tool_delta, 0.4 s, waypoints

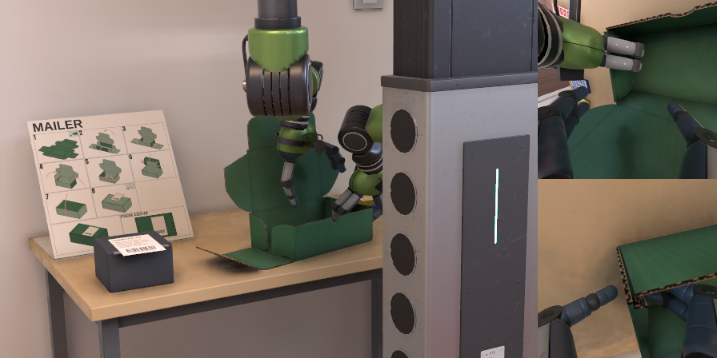R 169 478 1782, -27 96 11, -80 -16 -58, 28, tips 0 -20 127, 12 24 131, -12 25 131. L 90 371 1776, 36 85 38, -75 51 -42, 108, tips 0 65 145, 12 -60 147, -12 -60 147. Base. Camera 492, -1 20 98, 100 3 0

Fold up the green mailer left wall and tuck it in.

R492502499507500500555t500469518i500524515m500525515 L513543452485504498498t500497501i500500500m500501500
